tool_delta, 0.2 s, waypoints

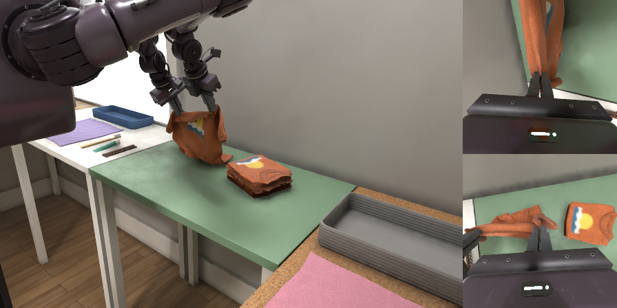R -56 264 1046, 31 87 39, 75 3 -67, 2. L -179 313 1164, 31 87 38, -68 49 -55, 3. Base. Camera 482, 1 38 93, 100 -2 0

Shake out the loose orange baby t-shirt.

R465501510502498497498 L503530511498500500498 B500500500
